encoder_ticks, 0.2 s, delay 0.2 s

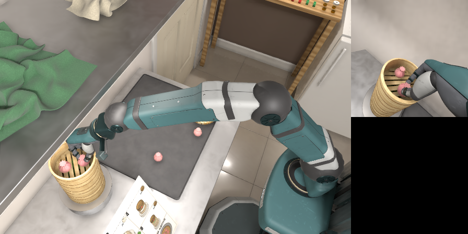R joints -25 39 75 26 17, 693 324 258, -1 19 -98, 98 20 3, 3, tips 15 34 124, 16 59 126, 7 45 63. Torso joints 691. Base. Camera 300 545 1016, 24 -54 -81, -87 -49 7
1762,2490,2902,2342,2241,3,15,34,124,16,59,126,7,45,63,691,0,0,2048

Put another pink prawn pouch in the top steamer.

1762,2490,2902,2342,2241,11,15,29,124,16,65,126,7,45,63,691,0,0,2048
